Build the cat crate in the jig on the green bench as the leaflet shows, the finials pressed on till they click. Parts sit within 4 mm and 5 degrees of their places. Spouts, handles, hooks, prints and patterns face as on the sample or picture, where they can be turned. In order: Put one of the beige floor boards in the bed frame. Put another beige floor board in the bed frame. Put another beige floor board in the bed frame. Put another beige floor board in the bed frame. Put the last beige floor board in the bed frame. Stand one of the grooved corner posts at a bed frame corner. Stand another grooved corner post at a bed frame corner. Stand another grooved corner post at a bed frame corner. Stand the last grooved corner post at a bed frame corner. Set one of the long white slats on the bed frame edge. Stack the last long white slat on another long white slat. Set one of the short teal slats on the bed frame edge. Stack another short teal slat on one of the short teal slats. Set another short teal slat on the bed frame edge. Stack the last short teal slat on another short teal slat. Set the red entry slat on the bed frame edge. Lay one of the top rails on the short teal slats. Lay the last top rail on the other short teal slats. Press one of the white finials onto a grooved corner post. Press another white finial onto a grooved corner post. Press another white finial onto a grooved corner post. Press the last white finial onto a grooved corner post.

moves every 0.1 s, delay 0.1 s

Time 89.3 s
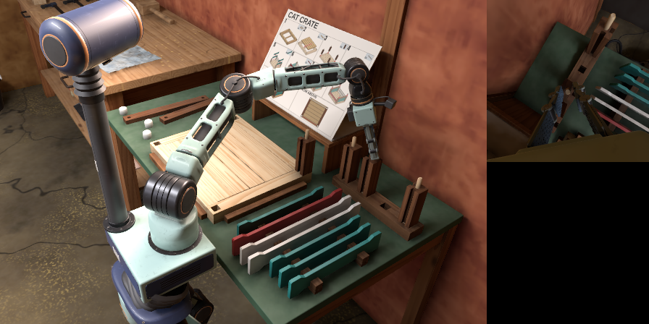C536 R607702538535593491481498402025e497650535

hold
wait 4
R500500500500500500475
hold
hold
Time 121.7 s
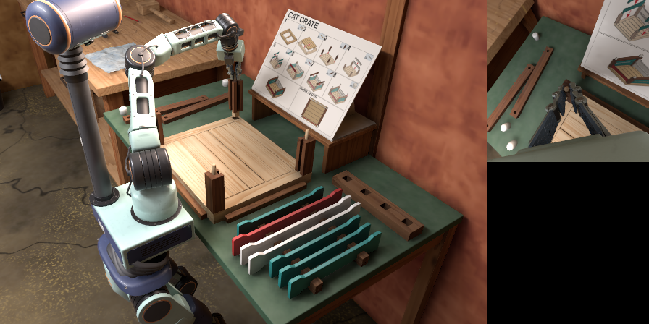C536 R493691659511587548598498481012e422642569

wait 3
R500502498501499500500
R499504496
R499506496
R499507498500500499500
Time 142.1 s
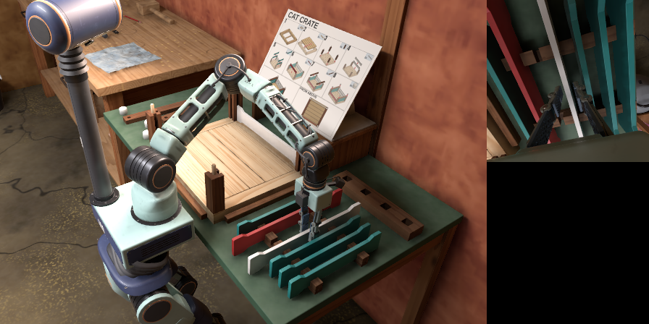C536 R552738484501600499555498417026e494640544

hold
hold
hold
R500495500
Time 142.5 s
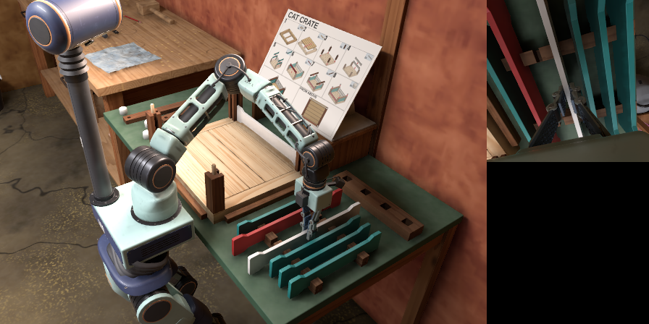C536 R552738484501600499555498417010e494640544

R500488500
R500475500
R500461500
R499451502
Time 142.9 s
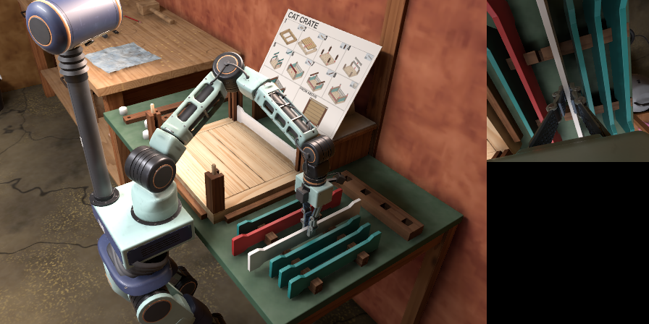C536 R552733484501600499555498417010e492637544

R498448504500498500500e483483499
R491448513500495500500e476482503
R481446527501490501500e462477506
R472447540501485502500e451476509
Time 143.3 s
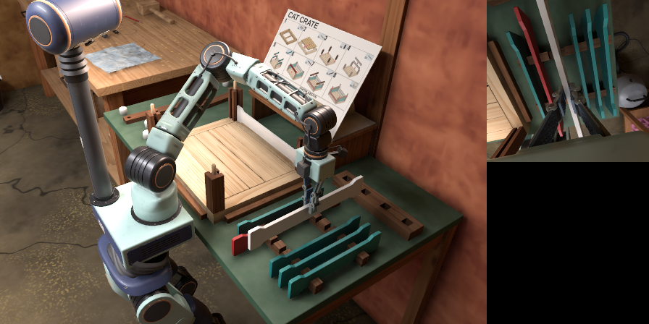C536 R550711487502600499558498419010e483629544

R468446550501481502500e444478510
R468449555501479502500e445483508
R469451558502478502500e450487504
R472461558502479503500e458492502
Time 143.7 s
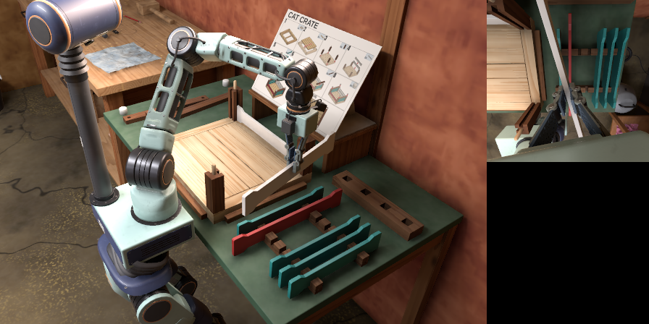C536 R536687506501600500577499436010e459619548

R476477558501479503500e466496503
R479490559501479503500e472500504
R481497560501479503500e477502505
R485500561502478502500e483503505
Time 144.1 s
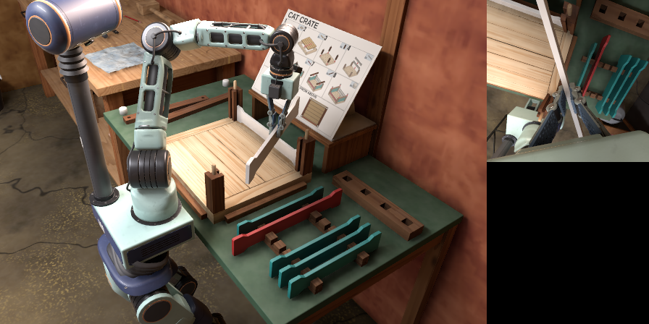C536 R525676531497600500593502463010e443618549

R489501562502479502500e490504505
R492501561501479502500e497505506
R495501562501479502500e504507507
R498500561501480502500e511509509
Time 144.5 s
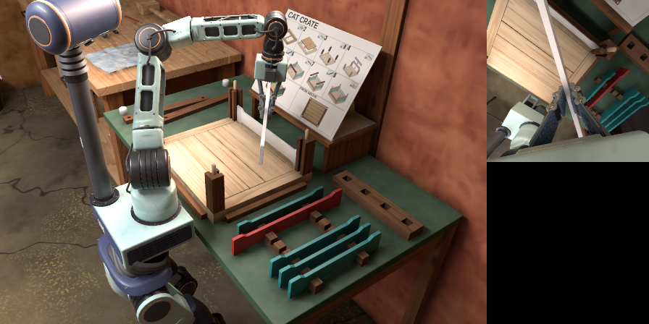C536 R520676557494600499600506495010e438620552

R502500561501480502500
R505500562501479502500
R509500564501479502500
R511501559501481501500
